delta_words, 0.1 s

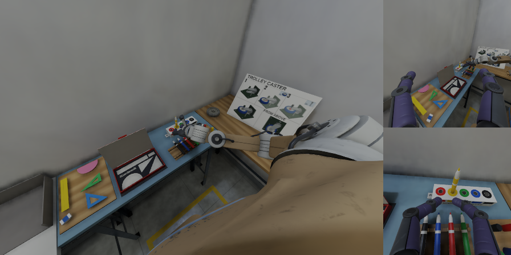R -74 536 511, -46 57 68, 81 -6 59, 20, tips 0 -18 146, 0 18 147. L -436 273 -13, 26 7 96, 96 -8 -25, 126, tips 0 75 146, 0 -74 147. Base. Head -37 46. Camera 1500, 0 72 69, 100 0 0

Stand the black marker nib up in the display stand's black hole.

R left 1 up 7 near 23 tipnear 7 cw 1 tipright 7 open 1t500501500i500500500 L right 0 tipaway 0 B500500500 E500499
